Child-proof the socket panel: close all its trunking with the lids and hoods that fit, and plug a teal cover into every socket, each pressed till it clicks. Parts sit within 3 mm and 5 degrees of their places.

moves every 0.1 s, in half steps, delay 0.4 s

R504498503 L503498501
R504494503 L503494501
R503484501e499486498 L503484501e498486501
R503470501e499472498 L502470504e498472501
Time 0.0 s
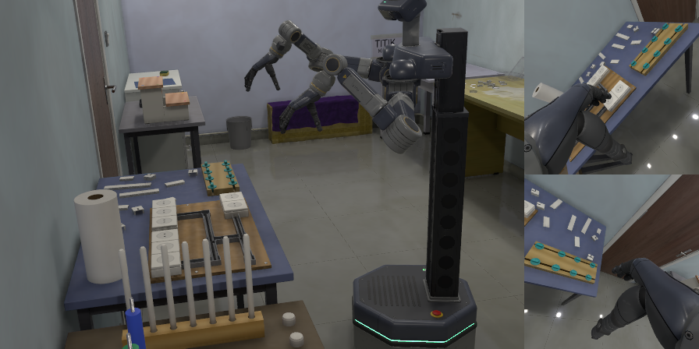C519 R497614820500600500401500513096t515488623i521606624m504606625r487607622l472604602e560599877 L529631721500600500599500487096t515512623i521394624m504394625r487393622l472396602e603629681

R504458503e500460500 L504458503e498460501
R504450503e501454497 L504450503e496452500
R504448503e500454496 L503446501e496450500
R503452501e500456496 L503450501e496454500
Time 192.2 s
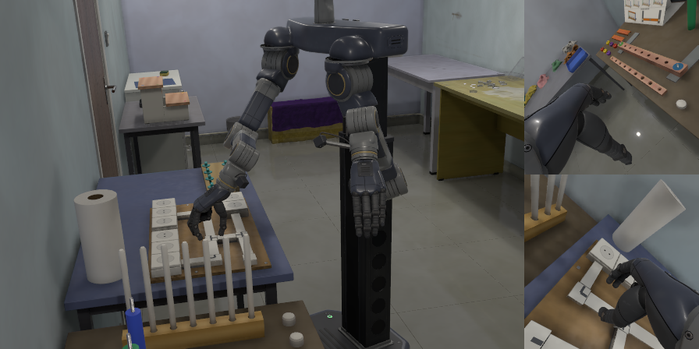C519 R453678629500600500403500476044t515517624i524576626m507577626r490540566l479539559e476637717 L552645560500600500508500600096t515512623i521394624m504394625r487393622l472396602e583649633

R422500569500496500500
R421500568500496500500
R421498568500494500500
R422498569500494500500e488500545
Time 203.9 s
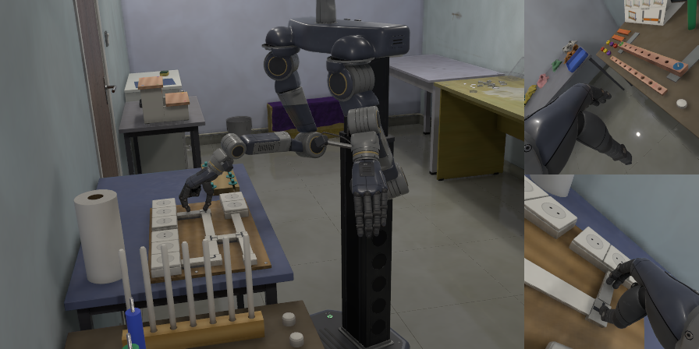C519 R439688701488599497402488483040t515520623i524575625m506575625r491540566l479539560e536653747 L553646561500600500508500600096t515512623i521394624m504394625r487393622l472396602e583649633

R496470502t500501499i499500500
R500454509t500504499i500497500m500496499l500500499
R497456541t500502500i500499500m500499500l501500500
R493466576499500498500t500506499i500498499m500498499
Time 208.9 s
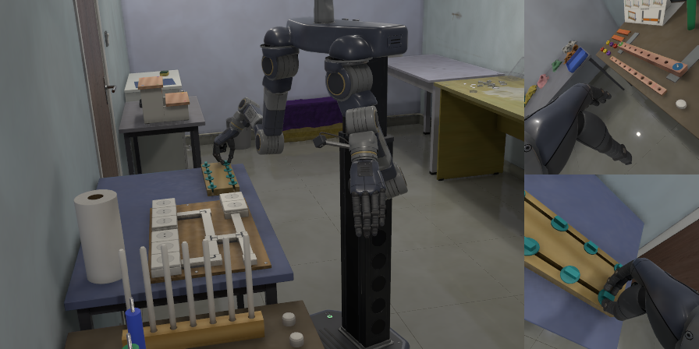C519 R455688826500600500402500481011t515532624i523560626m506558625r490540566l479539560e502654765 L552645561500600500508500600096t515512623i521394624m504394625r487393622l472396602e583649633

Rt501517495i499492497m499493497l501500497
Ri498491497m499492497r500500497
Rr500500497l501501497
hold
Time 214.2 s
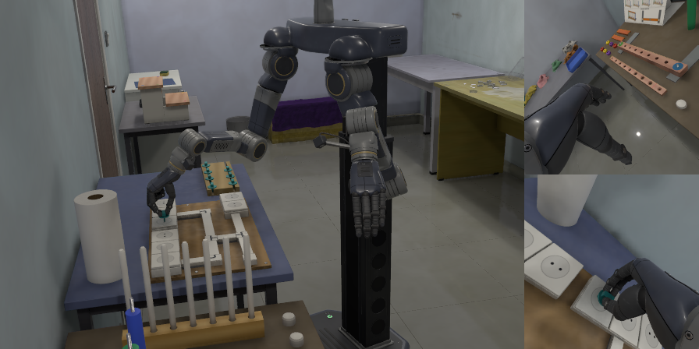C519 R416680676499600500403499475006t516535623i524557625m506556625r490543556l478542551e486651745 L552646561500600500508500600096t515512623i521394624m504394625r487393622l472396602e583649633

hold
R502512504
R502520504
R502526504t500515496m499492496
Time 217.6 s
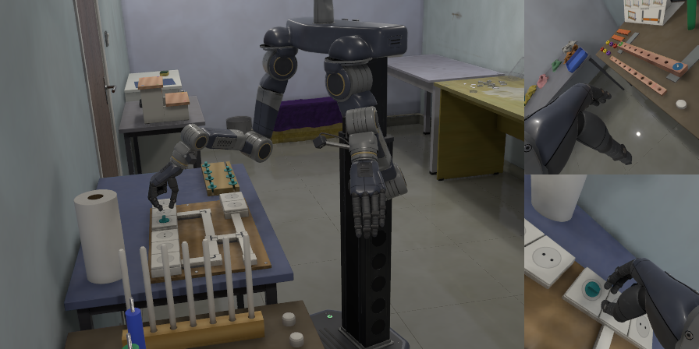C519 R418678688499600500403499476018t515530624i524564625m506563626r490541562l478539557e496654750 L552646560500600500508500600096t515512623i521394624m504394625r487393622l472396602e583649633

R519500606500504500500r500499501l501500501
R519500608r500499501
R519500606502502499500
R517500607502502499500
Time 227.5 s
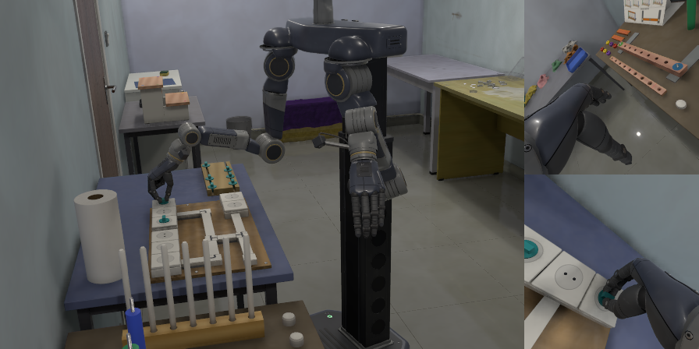C519 R409684715501600500401501483006t515535625i523556626m507557626r490543556l478542551e502656752 L552646561500600500508500600096t515512623i521394624m504394625r487393622l472396602e583650633

R503498501t500499500i500501500m500501500
R503498501t500498500i500502500m500502500
Rt500497500i500503500m500503500
R501496502t500496499i500504499m500504499
R501494502i500505499m500505499r500498503l501498502
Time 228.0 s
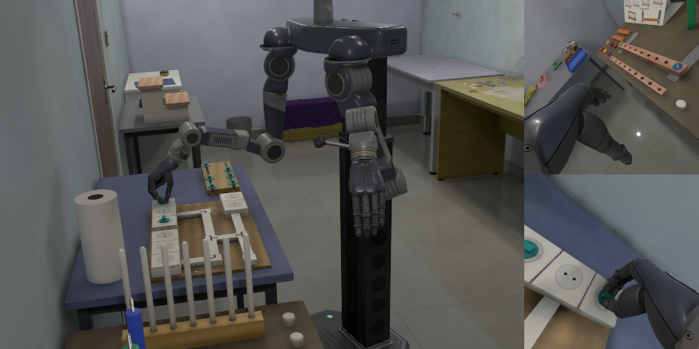C519 R409684715500600499401500483008t514534625i524558626m507558626r490543556l478542551e502656752 L552645561500600500508500600096t515512623i521394624m504394625r487393622l472396602e583649633

R502480504t501498500m500503500r500497504l501497503
R502466510i500502500r500498505l500498505
R509472542l500499504
R519490579500502500500r500501504
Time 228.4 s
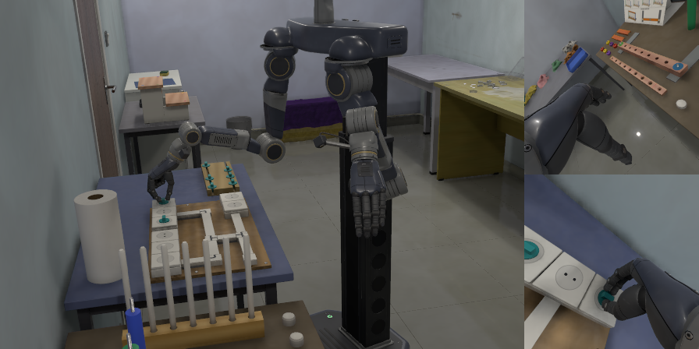C519 R409683715500600499401500483015t514531624i524561625m506561625r490543556l478542551e502656752 L552646560500600500508500600096t515512623i521394624m504394625r487393622l472396602e583649633

R523500597r500501504l501500502
R523500602r500500502l501500502
R523500602r500500502
R523500602500502500500l500500502
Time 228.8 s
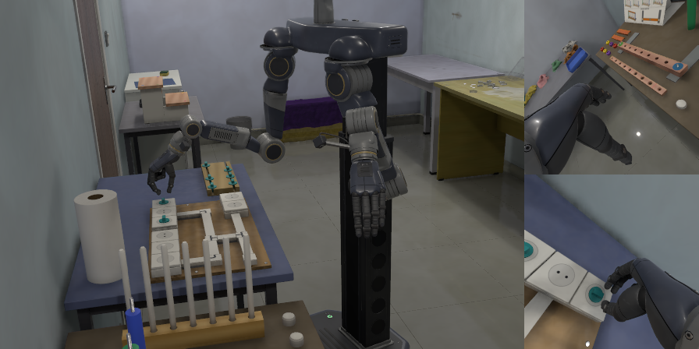C519 R410678721500600500401500483019t515530625i524564625m506564626r490540562l478539556e502656753 L552646560500600500508500600096t515512623i521394624m504394625r487393622l472396602e583649633

R523500602r500499501
R523500602r500499501
R523500602
R523500602502502499500
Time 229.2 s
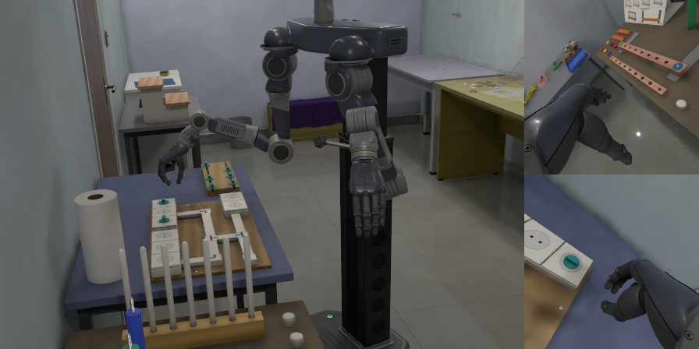C519 R416678746500600499401500484019t515530625i524564625m506564626r490541565l479539559e513657751 L552646561500600500508500600096t515512623i521394624m504394625r487393622l472396602e583649633

R523500602
R523500602
R525498601500502500500
R525498601
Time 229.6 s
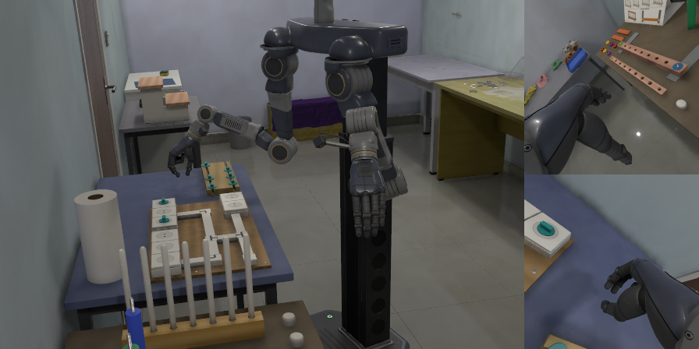C519 R421678765500600499401500485019t515530625i524564625m506564626r490540566l478539560e513657751 L552646561500600500508500600096t515512623i521394624m504394625r487393622l472396602e583649633

R523500602
R523500602
R523500602500502500500e470490545
R523500602e473486550
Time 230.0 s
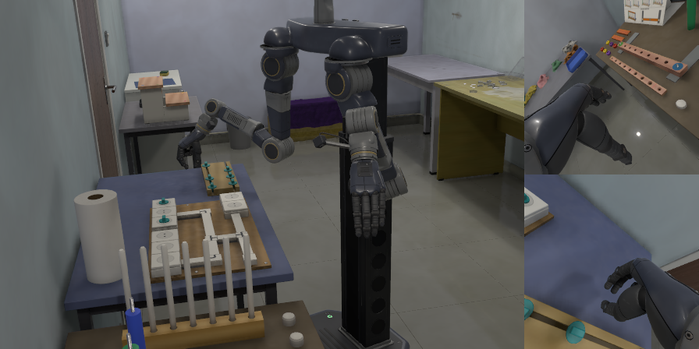C519 R427678790500600499401500486019t515530625i524564625m506564626r490540566l478539560e508656754 L552646561500600500508500600096t515512623i521394624m504394625r487393622l472396602e583649633

R522500595
R521502583
R515510555
R508516527502502499500
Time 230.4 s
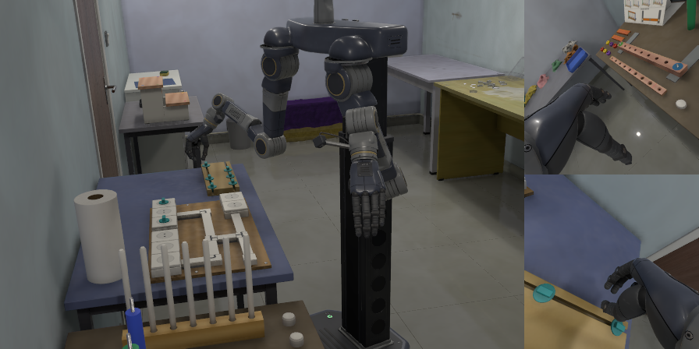C519 R432678812500600499401500487019t515530625i524564625m506564626r490540566l478539560e501654764 L552645561500600500508500600096t515512623i521394624m504394625r487393622l472396602e583649633

R502512510
hold
hold
R502498499
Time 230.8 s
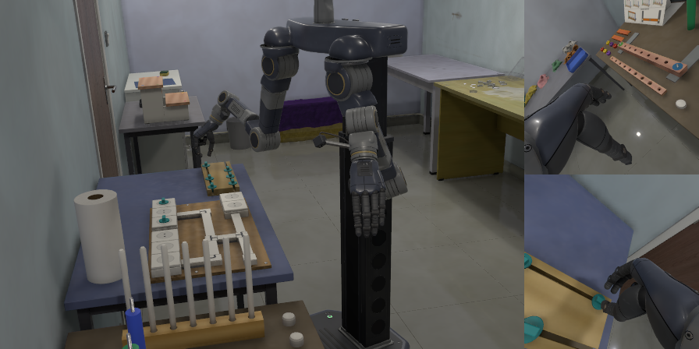C519 R435680825500600499401500488019t515530625i524564625m506564626r490540566l478539560e497652770 L552645561500600500508500600096t515512623i521394624m504394625r487393622l472396602e583649633

R502500499
R502512499
R502524499
R502530499501502502500
R501528502
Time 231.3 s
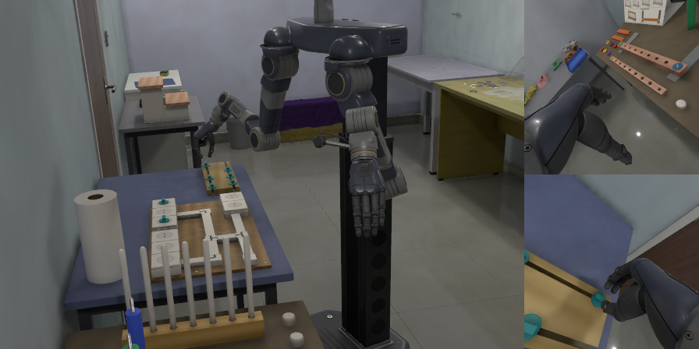C519 R435681825500600500401500488019t515530625i524564625m506564626r490540566l478539560e498652770 L552645561500600500508500600096t515512623i521394624m504394625r487393622l472396602e583649633

R503520501
R503512501
R502506499
hold
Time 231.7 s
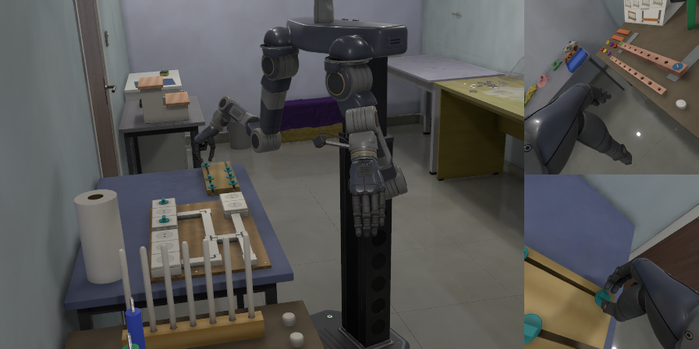C519 R435687825500600500401500489019t515530625i524564625m506564626r490540566l478539560e499652768 L552645561500600500508500600096t515512623i521394624m504394625r487393622l472396602e583649633

hold
hold
Rt500506500i500496500m500495500
hold
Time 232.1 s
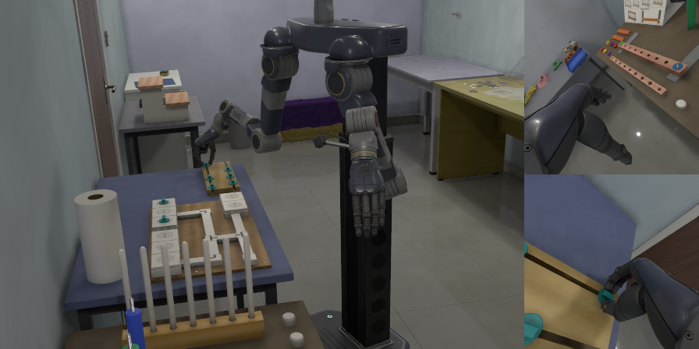C519 R435688825500600500401500489019t515530625i524564625m506563625r490540566l478539560e499653768 L552645561500600500508500600096t515512623i521394624m504394625r487393622l472396602e583649633

Rt500506500i500495500m500494500
Rt500504500i500495500m500494500
Rt500501499i500495500m500499499
Rt500506498i499499499m500498498
R501502502t501513495i499497498m499496497r500501498l501501498
Rt502519493i499495497m499492496r500500497
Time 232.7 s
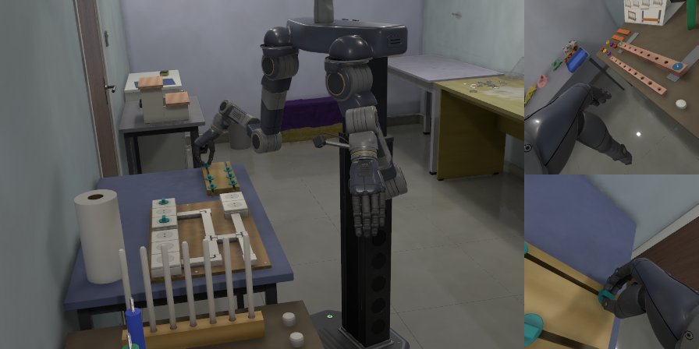C519 R435688825500600500401500489010t515534625i524560625m507559626r490540566l478539560e499653768 L552645561500600500508500600096t515512623i521394624m504394625r487393622l472396602e583649633

Rt502519494i499493498l501500497
Rt502517494i498492497r500500497l501500497
Rr500500497
Rt501516494m500491496r500500497l500500498
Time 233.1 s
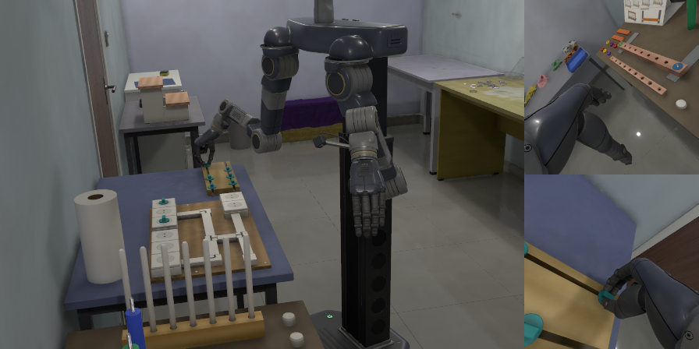C519 R435688825500600500401500489007t515536624i524559625m506558625r490541565l479539559e499653768 L552645561500600500508500600096t515512623i521394624m504394625r487393622l472396602e583649633

Ri499492497r500500497l500500498
R500490500
R502470499r500501497l500501498
R499450489
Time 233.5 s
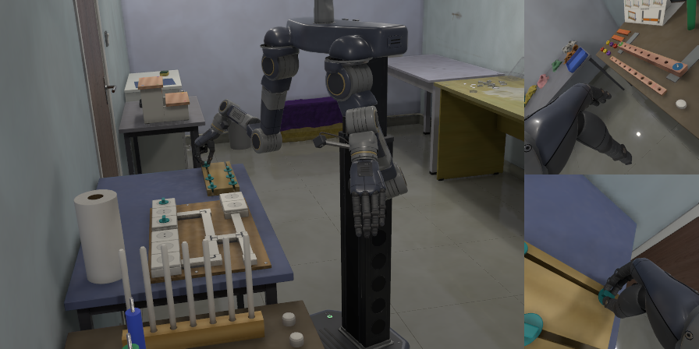C519 R435688825500600500401500489006t515537624i523559625m506558625r490540561l479540555e499653768 L552645561500600500508500600096t515512623i521394624m504394625r487393622l472396602e583649633

R496434469
R493442442r500501498l500501498
R487464416498498501500
R487484400
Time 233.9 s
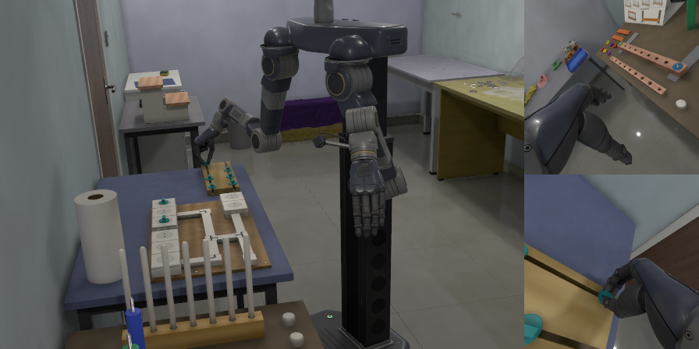C519 R435684825500600500401500489006t515537624i523559625m507558625r490541558l479540553e498652768 L552645561500600500508500600096t515512623i521394624m504394625r487393622l472396602e583649633

R486494399r499502499
R486500399499498498500
R486500399
R484500399
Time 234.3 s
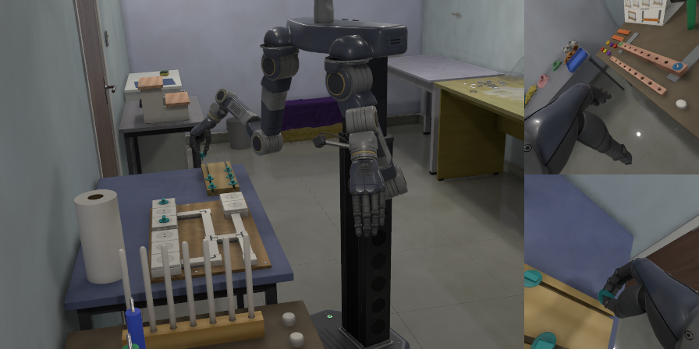C519 R433674813499600500401499488006t515537624i523559625m507558625r490541556l478541551e500654764 L552645561500600500508500600096t515512623i521394624m504394625r487393622l472396602e583649633

R484500399498498501500
R486500399
R486500399
R484500399
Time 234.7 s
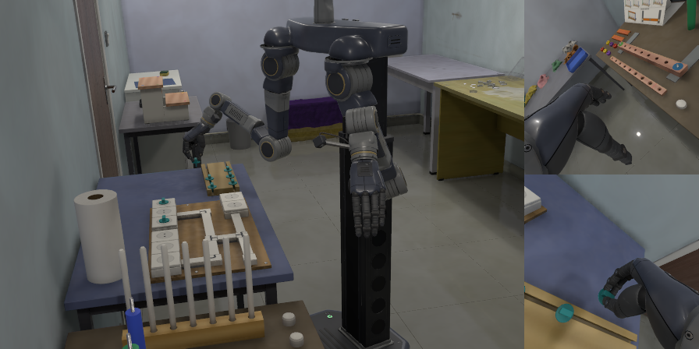C519 R428674788500600500401500487006t515537624i523559625m507558625r490543556l478541551e510656753 L552645561500600500508500600096t515512623i521394624m504394625r487393622l472396602e583649633

R484500399500498500500
R484500399
R485498401498498501500
R485498401
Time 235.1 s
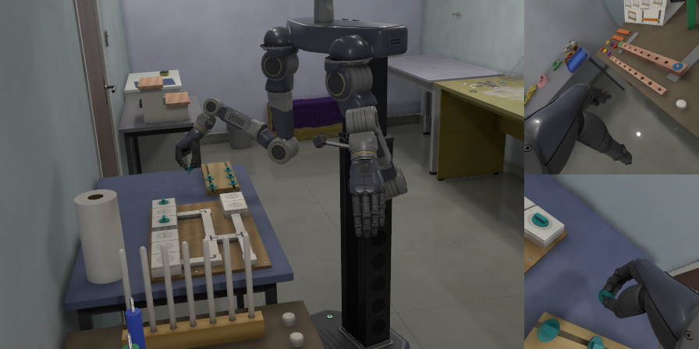C519 R424674765500600500401500486006t515537624i523559625m507558625r490543556l478541551e515656750 L552646561500600500508500600096t515512623i521394624m504394625r487393622l472396602e583649633

R486500399
R486500399500498500500
R484498399
R484498399
